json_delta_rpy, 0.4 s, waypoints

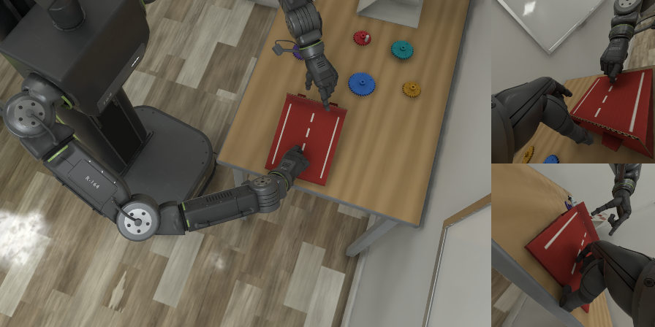R 580 75 10, 29 32 -90, -16 94 28, 31, tips 13 9 91, 13 69 92, 5 37 62, -9 33 56, -18 33 50. L 548 240 111, 19 -18 -97, -83 49 -25, 54, tips 13 6 104, 12 -83 106, 5 -37 62, -8 -34 55, -18 -33 50. Base. Camera 681 -348 1160, -19 30 -94, 87 49 -2

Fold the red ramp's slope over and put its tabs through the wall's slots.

{"right": {"position": {"x": -0.3, "y": 1.2, "z": -6.7}, "rotation": {"roll": -0.9, "pitch": 0.0, "yaw": 0.1}, "grip": 0.40, "thumb": {"thumb_x": 0.0, "thumb_y": -0.2, "thumb_z": -0.2}, "index": {"index_x": 0.0, "index_y": 1.2, "index_z": 2.3}, "middle": {"middle_x": 0.2, "middle_y": -0.4, "middle_z": 0.7}, "ring": {"ring_x": -0.2, "ring_y": -0.2, "ring_z": 0.5}, "little": {"little_x": 0.2, "little_y": 0.1, "little_z": 0.0}}, "left": {"position": {"x": -0.7, "y": 11.0, "z": -3.9}, "rotation": {"roll": -4.8, "pitch": 8.8, "yaw": 16.5}, "thumb": {"thumb_x": 0.1, "thumb_y": 0.0, "thumb_z": 0.0}, "index": {"index_x": -0.1, "index_y": -1.6, "index_z": 0.1}, "middle": {"middle_x": 0.0, "middle_y": 0.0, "middle_z": 0.1}, "ring": {"ring_x": -0.1, "ring_y": 0.5, "ring_z": 0.7}, "little": {"little_x": 0.1, "little_y": 0.0, "little_z": 0.1}}}
